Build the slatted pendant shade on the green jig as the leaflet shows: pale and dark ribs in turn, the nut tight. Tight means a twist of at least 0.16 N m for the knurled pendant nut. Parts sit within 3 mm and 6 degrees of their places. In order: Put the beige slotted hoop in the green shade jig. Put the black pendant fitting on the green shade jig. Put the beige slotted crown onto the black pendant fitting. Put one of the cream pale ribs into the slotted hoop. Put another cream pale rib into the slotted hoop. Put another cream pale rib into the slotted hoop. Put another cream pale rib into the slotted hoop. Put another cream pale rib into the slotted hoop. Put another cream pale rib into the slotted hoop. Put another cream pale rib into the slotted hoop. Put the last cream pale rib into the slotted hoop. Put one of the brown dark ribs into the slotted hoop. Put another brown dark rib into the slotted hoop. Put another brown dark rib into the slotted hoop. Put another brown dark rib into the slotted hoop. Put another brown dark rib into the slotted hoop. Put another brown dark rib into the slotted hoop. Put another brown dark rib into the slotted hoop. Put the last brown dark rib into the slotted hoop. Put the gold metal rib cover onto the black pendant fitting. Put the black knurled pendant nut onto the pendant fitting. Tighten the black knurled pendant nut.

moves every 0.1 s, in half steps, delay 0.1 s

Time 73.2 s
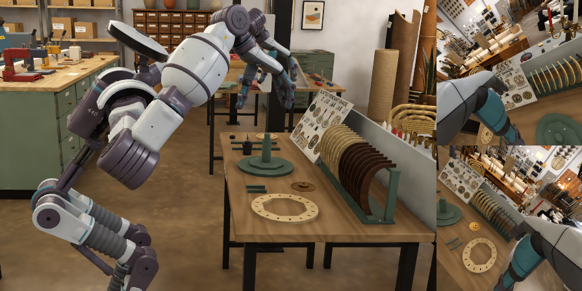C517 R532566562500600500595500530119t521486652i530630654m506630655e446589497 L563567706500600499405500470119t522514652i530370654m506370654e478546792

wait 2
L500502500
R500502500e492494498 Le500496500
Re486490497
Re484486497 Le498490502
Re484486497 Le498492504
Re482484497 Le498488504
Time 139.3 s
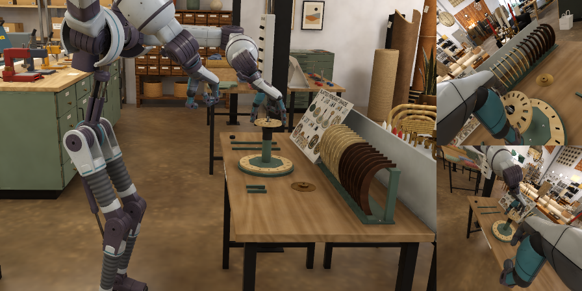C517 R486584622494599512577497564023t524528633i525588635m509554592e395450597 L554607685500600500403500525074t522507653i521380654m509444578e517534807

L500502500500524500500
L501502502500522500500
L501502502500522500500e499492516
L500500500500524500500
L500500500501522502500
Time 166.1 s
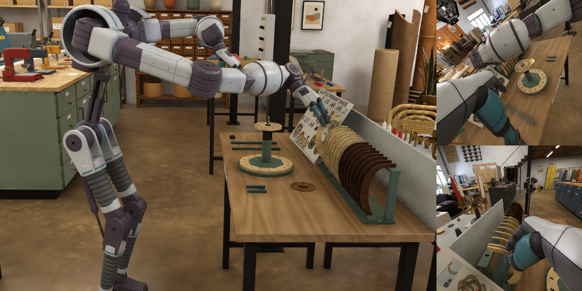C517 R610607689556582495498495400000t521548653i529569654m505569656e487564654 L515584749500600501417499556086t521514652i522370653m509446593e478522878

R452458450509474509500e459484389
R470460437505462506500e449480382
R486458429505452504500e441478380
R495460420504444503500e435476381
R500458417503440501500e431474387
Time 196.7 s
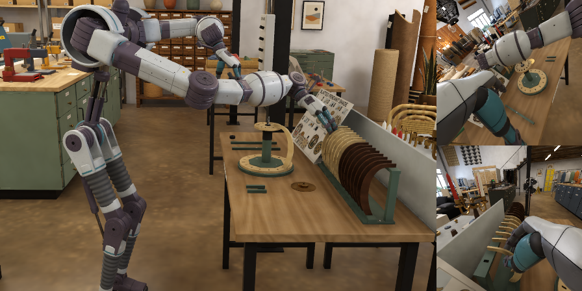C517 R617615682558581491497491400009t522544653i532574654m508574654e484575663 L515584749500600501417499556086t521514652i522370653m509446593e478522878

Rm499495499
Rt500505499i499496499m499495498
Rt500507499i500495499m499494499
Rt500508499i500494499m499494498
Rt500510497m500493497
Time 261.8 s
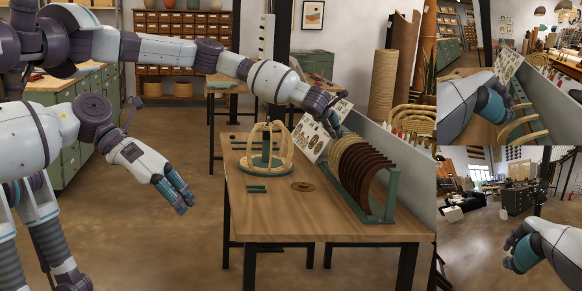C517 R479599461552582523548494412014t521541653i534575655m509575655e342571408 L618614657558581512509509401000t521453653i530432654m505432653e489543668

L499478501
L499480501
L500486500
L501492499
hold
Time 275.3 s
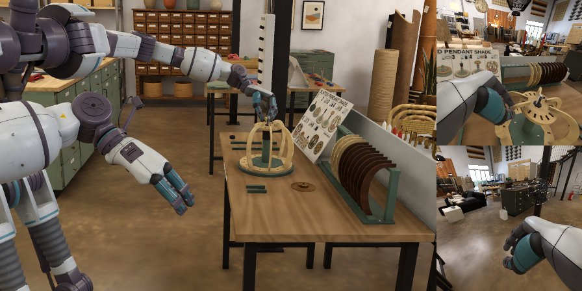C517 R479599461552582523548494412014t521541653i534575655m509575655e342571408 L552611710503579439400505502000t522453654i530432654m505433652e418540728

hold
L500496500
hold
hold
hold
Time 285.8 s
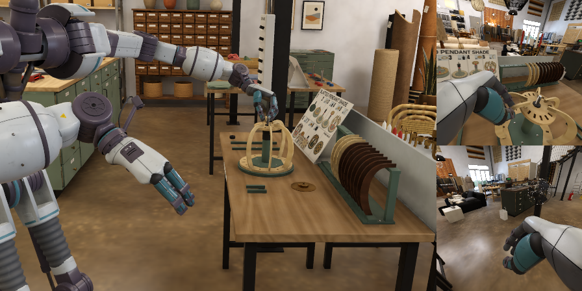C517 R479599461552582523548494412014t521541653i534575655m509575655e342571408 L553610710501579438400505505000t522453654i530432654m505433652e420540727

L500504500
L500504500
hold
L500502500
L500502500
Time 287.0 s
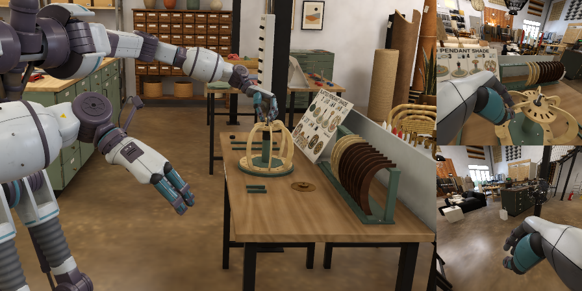C517 R479599461552582523548494412014t521541653i534575655m509575655e342571408 L553612709500579438400505505000t522453654i530432654m505433652e421540727

L500506500
hold
hold
hold
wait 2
L499502501t499497499i500505498m501501500
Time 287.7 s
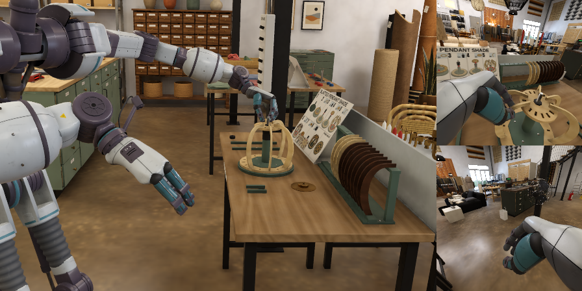C517 R479599461552582523548494412014t521541653i534575655m509575655e342571408 L553613709501579438400505505000t522453654i530432654m505433652e421540727

Lt500499500i500502500
L497500500t500500499i500499500m499500500
Lt500500499m499499500
Li500499500
Lt500501500i500499500m500498500
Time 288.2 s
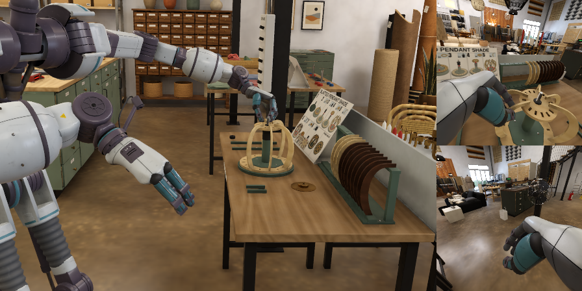C517 R479599461552582523548494412014t521541653i534575655m509575655e342571408 L552613710501579438400505505003t522455653i530430654m505432653e420540727

Lt500503500i499497500m500497500
Lt500504501i499496500m499496500
Lt500504500i500497500m500497500
L500496503i502498500m502497501
L501488510i503499500m503498501
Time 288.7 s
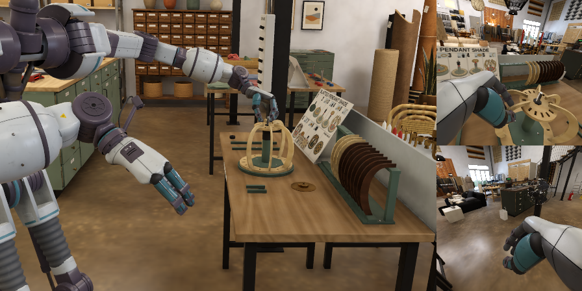C517 R479599461552582523548494412014t521541653i534575655m509575655e342571408 L552612710501579438400505505012t522459653i530426654m505428653e420540727

L502474514500498500500i503499500m503498501
L509458510500492500500m503498501
L517444498501482501500t500499500
L528434474501470501500
L536428456501462499500e470472511
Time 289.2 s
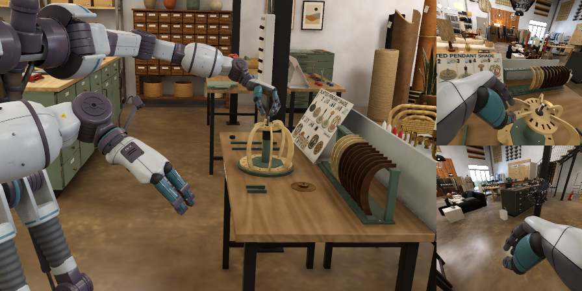C517 R479599461552582523548494412014t521541653i534575655m509575655e342571408 L555603711506579439400504496014t522460653i533425654m509425654e418538728

L539430451503462497500
L539434451503464497500
L536448454501466499500
L535450455501468499500
L532452458500470500500
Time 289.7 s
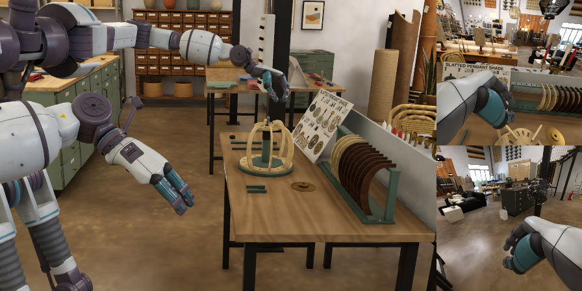C517 R479599461552582523548494412014t521541653i534575655m509575655e342571408 L567584698527580446408505461013t522459653i533425654m509425654e415525729

L533456456500470500500
L538464455501470499500
L542470451503468500500
L551478440503464500500
L562486428503458500500
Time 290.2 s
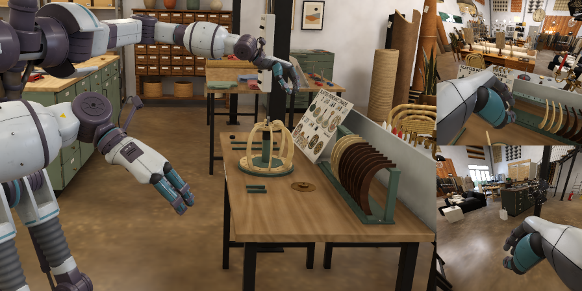C517 R479599461552582523548494412014t521541653i534575655m509575655e342571408 L576575687540580455421505439013t522459653i533425654m509425654e421523727

L567502423503454500500
L567514423503454500500
L563532427503454500500
L559546431503454500500
L554562435504454502500
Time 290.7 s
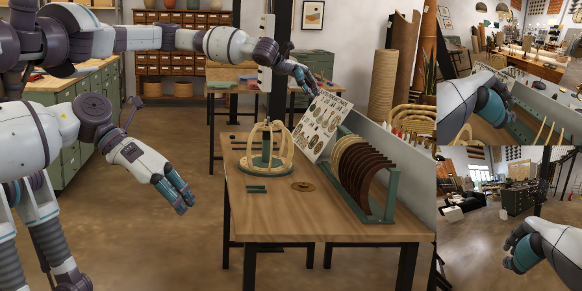C517 R479599461552582523548494412014t521541653i534575655m509575655e342571408 L594578669554580475450506413013t522459653i533425654m509425654e446529715

L553572439504454502500
L551578440503454503500e613538395
L551582440503454503500
L550574442504456502500
L545568446504458502500
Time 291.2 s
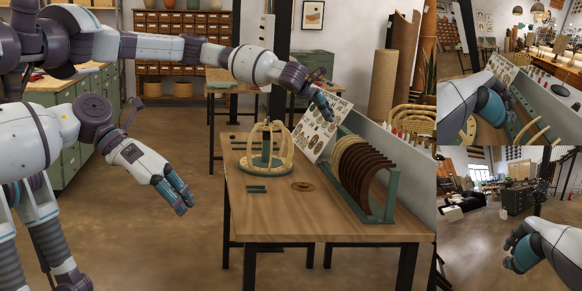C517 R479599461552582523548494412014t521541653i534575655m509575655e343572408 L609599652559581501492507401013t522459653i533425654m509425654e479542685

L533554459503468503500
L520538474503478503500
L509514492
L501506499
hold
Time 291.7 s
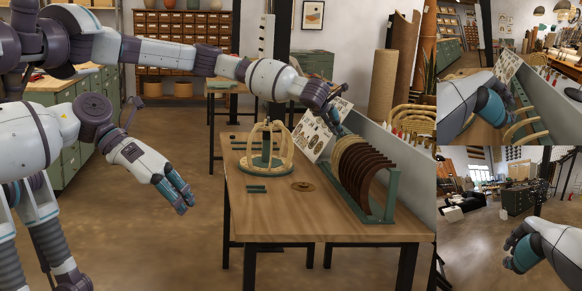C517 R479599461552582523548494412014t521541653i534575655m509575655e343571408 L614607647557581512509508401013t522459653i533425654m509425654e488547669

hold
hold
hold
hold
L503504500
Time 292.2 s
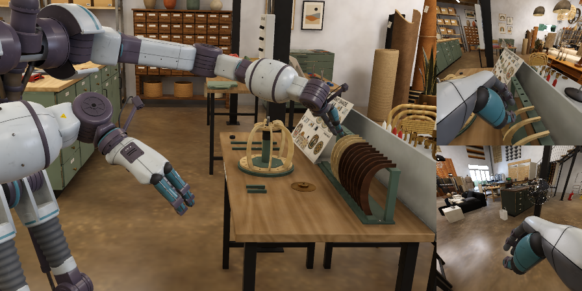C517 R479599461552582523548494412014t521541653i534575655m509575655e343571408 L614607647557581512509508401013t522459653i533425654m509425654e488548669

L506510500
L508520500
L513526502501498499500
L514526506
L514522506
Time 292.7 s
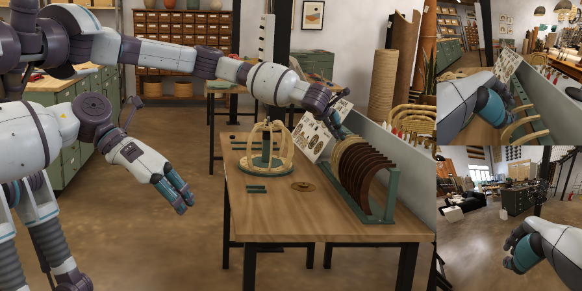C517 R479599461552582523548494412014t521541653i534575655m509575655e343571408 L616612647557581513510509401013t522459653i533425654m509425654e489549666

L510514508e500498492
L506508503
hold
hold
L500500500
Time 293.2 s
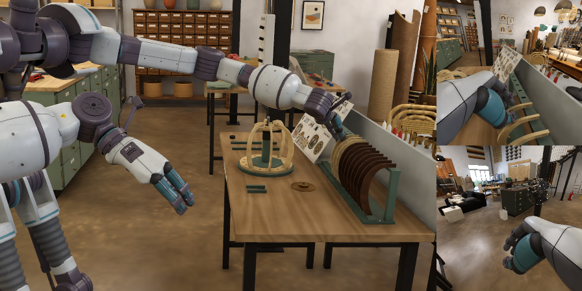C517 R479599461552582523548494412014t521541653i534575655m509575655e342571408 L618615648557581513510509401013t522459653i533425654m509425654e490550663

hold
Lt500494500i498503500m498505500
hold
Lt500493500i498503500m499505499
Lt500495499i498503500m499506498
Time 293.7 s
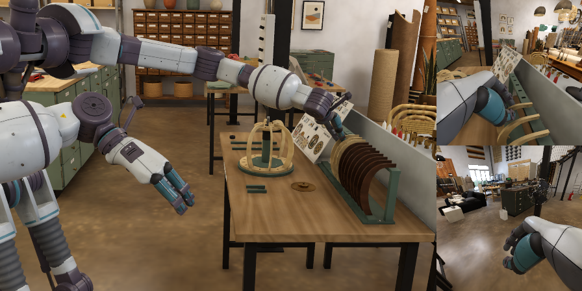C517 R479599461552582523548494412014t521541653i534575655m509575655e342571408 L618614649557581513510509401005t522454653i532428654m507429655e490550664

Lt500493498i499504499m499507497
Lt500492498i499505499m499507497
Lt501490497i499505499m499507496
Lt501489497m500507496
Lt501488496i500506498m500507496
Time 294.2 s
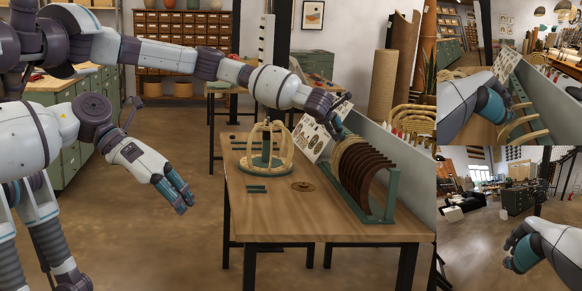C517 R479599461552582523548494412014t521541653i534575655m509575655e342571408 L618614648557581513510509401001t522453653i530432654m505432653e490550664

Lt500487496i500508497
hold
hold
L500498500t499496499i500503499m501503499
L500494500t499493497i500505498m501505498
L500488500t500490496i500506497m501506498
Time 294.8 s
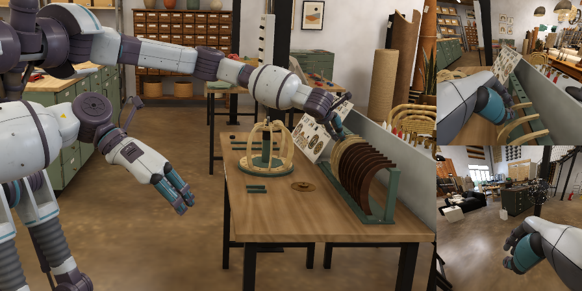C517 R479599461552582523548494412014t521541653i534575655m509575655e342571408 L618614648557581513510509401001t521454654i530432654m505432653e490550664

L500484500t500488496i500508497m501506497
L499482501t501485495i499507497m501507497
L499484501t500486495i499506498m501507496
L500488500
L500492500
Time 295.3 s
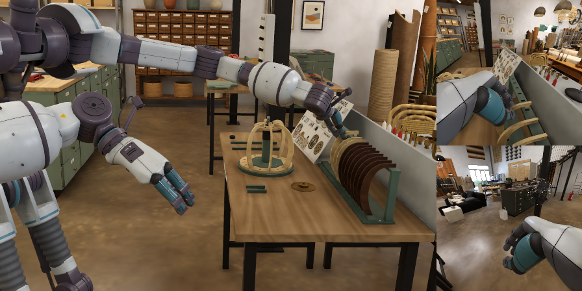C517 R479599461552582523548494412014t521541653i534575655m509575655e342571408 L618611649557581513510509401000t521453653i530433654m506433653e490549665

hold
hold
hold
L494488500499502499500
L484472501
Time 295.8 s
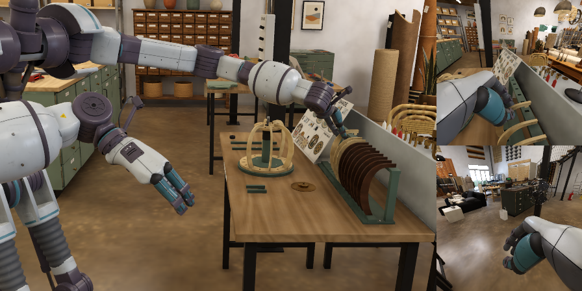C517 R479599461552582523548494412014t521541653i534575655m509575655e342571408 L618609648557581513510509401000t521453653i529432654m506434652e490548665

L469446501500504500500
L455428501500506500500
L448418502497508500500e466460566
L442422501497510500500
L433434501499510501500
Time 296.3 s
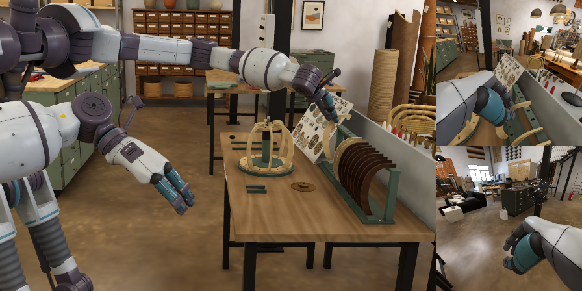C517 R479599461552582523548494412014t521541653i534575655m509575655e342571408 L608593648559580509505508400000t521453653i529432654m506434652e484542677

L425450498499510501500
L418466496499512501500
L411480497499512501500
L400496497499512501500
L393508495500514503500
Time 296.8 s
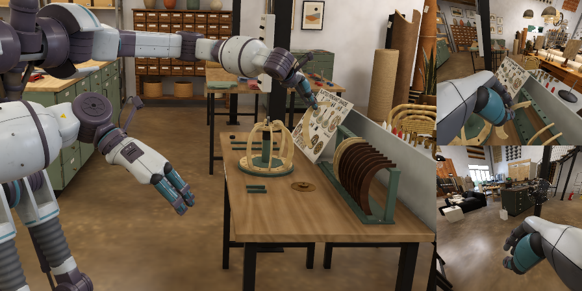C517 R479599461552582523548494412014t521541653i534575655m509575655e342571408 L586583647560580502495507400000t521453653i529432654m506434652e471537695

L390516495501516501500
L387520495499516501500
L387522495499514501500
L387522495500514503500
L388522493500514503500
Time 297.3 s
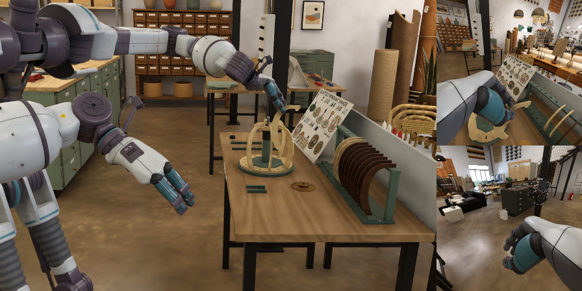C517 R479599461552582523548494412014t521541653i534575655m509575655e342571408 L554587646560580494480508402000t521453653i529432654m506434652e450532713

L390522495500516503500
Re500502500 L398522504500516503500e427480542
L407520514499514501500
L422518527499514501500
L434520541500516503500
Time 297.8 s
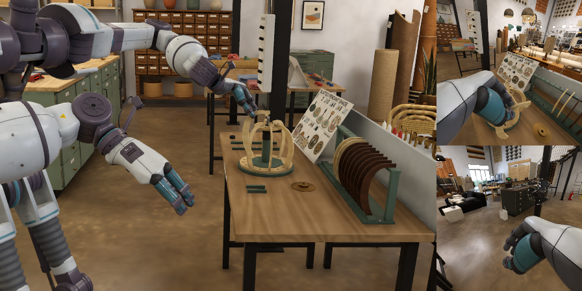C517 R479599461552582523548494412014t521541653i534575655m509575655e342571408 L530592646559580487469508405000t521453653i529432654m506434652e436528721

L451518556499516501500
L463518569499514501500
L478516582499514501500
L490516593499514501500
L502516606499516501500e399464514
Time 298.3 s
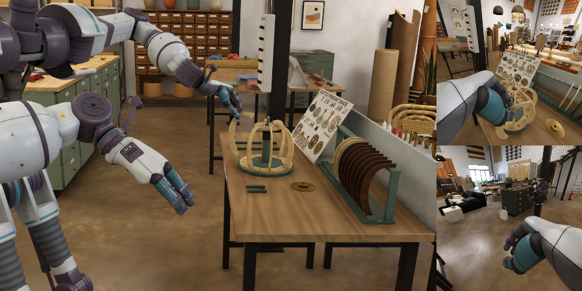C517 R479599461552582523548494412014t521541653i534575655m509575655e342571408 L520597663556581480456507410000t521453653i529432654m506434652e410518730

L509514614500516500500
L511514617500514500500
L513514615499514499500
L514516611499514499500
L518516603500514500500
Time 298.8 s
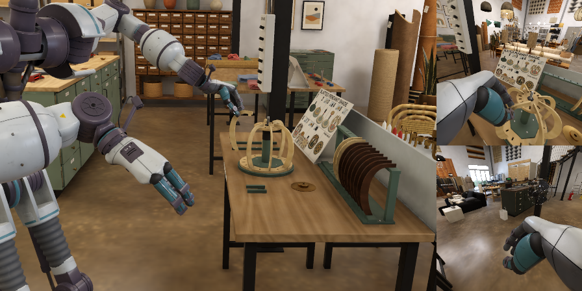C517 R479599461552582523548494412014t521541653i534575655m509575655e342571408 L523601695552581471443507418000t521453653i529432654m506434652e387508732

L523516579500514500500
L531518552500514500500
L542520516501514499500
L547520490501514499500
L542518475500510500500
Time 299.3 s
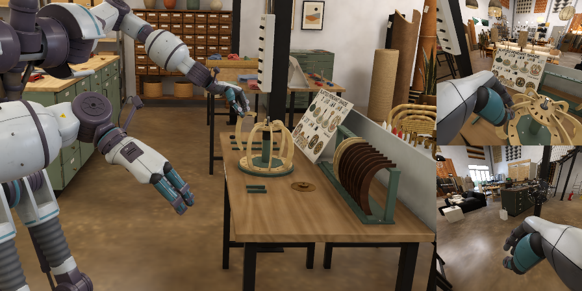C517 R479599461552582523548494412014t521541653i534575655m509575655e342571408 L530605705548581465433507426000t521453653i529432654m506434652e390507731

L531512477500506500500
L515506487
hold
hold
hold
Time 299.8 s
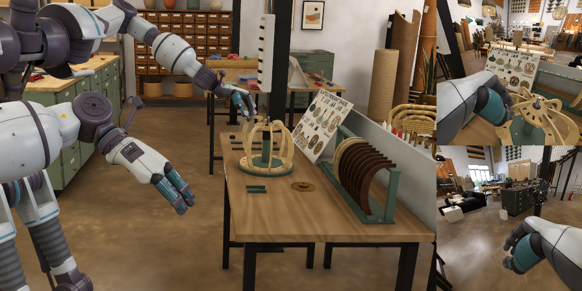C517 R479599461552582523548494412014t521541653i534575655m509575655e342571408 L536608702546581463431507428000t521453653i529432654m506434652e397510731

hold
L501500499
hold
hold
hold
L499502501499502499500
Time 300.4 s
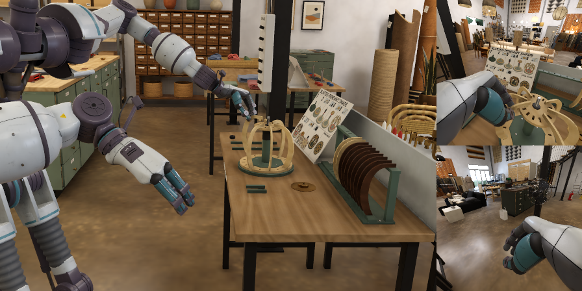C517 R479599461552582523548494412014t521541653i534575655m509575655e342571408 L536608702546581463431507428000t521453653i529432654m506434652e397510731

L500506503500502497500
L501508504500502497500
L501508501500504497500
L501508501500502497500
hold
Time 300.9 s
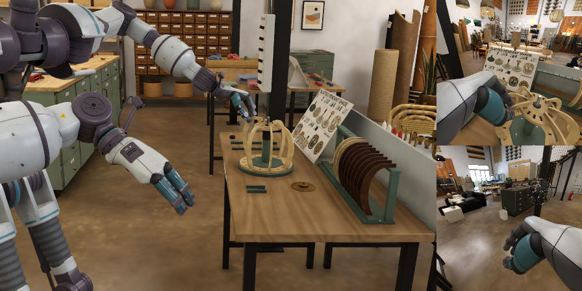C517 R479599461552582523548494412014t521541653i534575655m509575655e342571408 L536610702547580462429509430000t521453653i529432654m506434652e396513732

L500500500
hold
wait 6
L501502501500502500500
hold
L500502503499502501500
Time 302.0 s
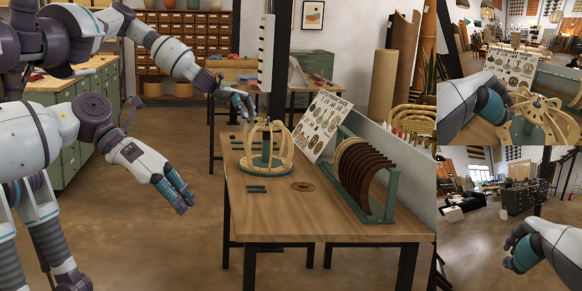C517 R479599461552582523548494412014t521541653i534575655m509575655e342571408 L536610702547579462429509430000t521453653i529432654m506434652e396513732

L500502503
hold
hold
L500500500
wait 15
L500502500
L500504500
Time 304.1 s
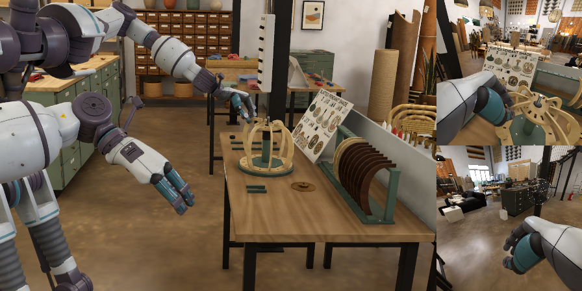C517 R479599461552582523548494412014t521541653i534575655m509575655e342571408 L536610703547579461428508431000t521453653i529432654m506434652e396513732

hold
L500502500
L500502500
L500504500
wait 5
L500502500
L500498500
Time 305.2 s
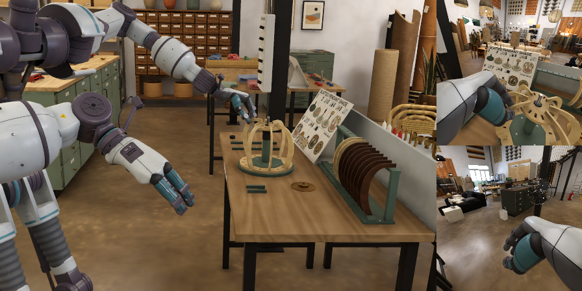C517 R479599461552582523548494412014t521541653i534575655m509575655e342571408 L536611703547579461428508431000t521453653i529432654m506434652e396513732

L501496501
L501494501
L500496500
hold
hold
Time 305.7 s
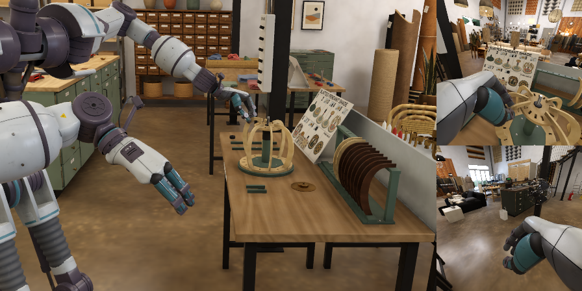C517 R479599461552582523548494412014t521541653i534575655m509575655e342571408 L536610703546580461428508431000t521453653i529432654m506434652e396513732

hold
hold
hold
hold
hold
L500500500500502500500
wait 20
L500502500
L500504500
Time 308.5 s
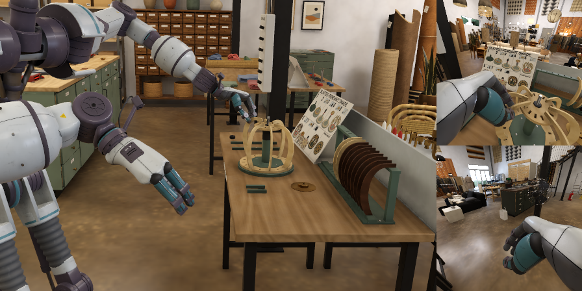C517 R479599461552582523548494412014t521541653i534575655m509575655e342571408 L536610703546579461428508431000t521453653i529432654m506434652e396512732

L500504500
L500504500
hold
L500504500
hold
hold
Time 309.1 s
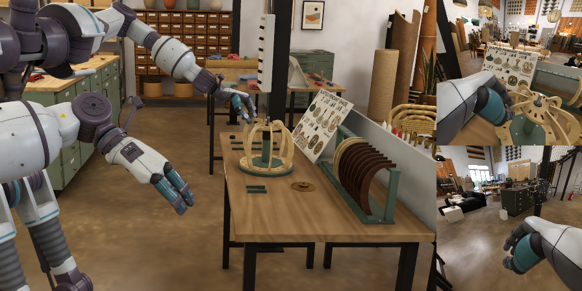C517 R479599461552582523548494412014t521541653i534575655m509575655e342571408 L536611703546579461428508431000t521453653i529432654m506434652e396513732

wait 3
L500502500
L500498500
L500496500
L500494500
hold
hold
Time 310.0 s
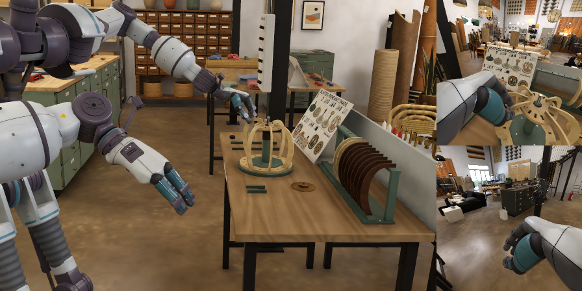C517 R479599461552582523548494412014t521541653i534575655m509575655e342571408 L536610703546580461428508431000t521453653i529432654m506434652e396513732

hold
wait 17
L500502500
L500504500
L500504500
L500504500
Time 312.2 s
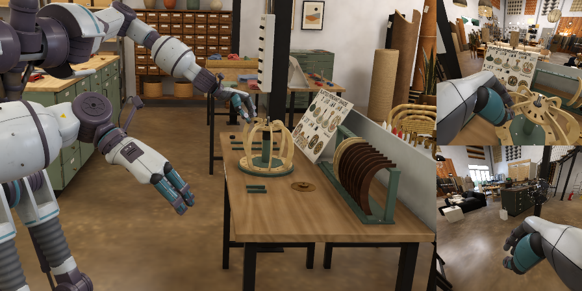C517 R479599461552582523548494412014t521541653i534575655m509575655e342571408 L536610703546579461428508431000t521453653i529432654m506434652e396513732

L500504500
L500504500
hold
L500502500
hold
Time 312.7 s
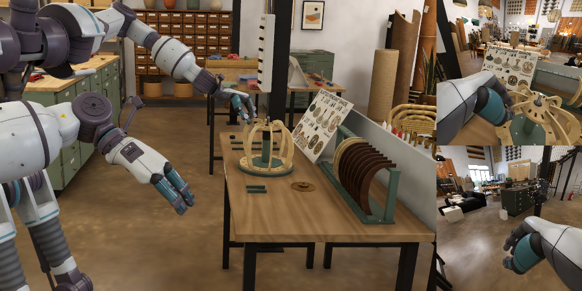C517 R479599461552582523548494412014t521541653i534575655m509575655e342571408 L536611703546579461428508431000t521453653i529432654m506434652e396513732

hold
hold
L500502500
L500504500
L500506500
L500508500
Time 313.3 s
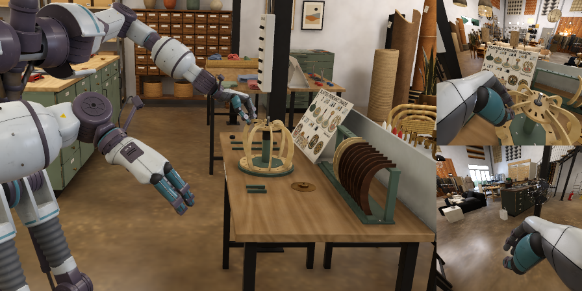C517 R479599461552582523548494412014t521541653i534575655m509575655e342571408 L536612703546579461428508431000t521453653i529432654m506434652e397514732

hold
L500504500
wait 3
L500502500t500493498i500503499m500501500
Lt499500500i500501500m500501500
L499502499t500501500i500499500m500499500
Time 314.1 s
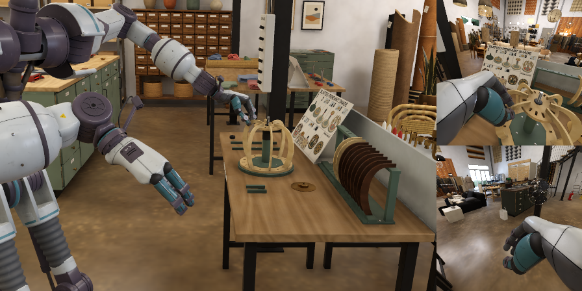C517 R479599461552582523548494412014t521541653i534575655m509575655e342571408 L536613703546579461428508431001t522454653i530432654m506433653e397515732

L499500499
Lt500500499i500499500m500499500
Lt500501500i500499500m500499500
Lt500503500i499497500m500497500
Lt500503500
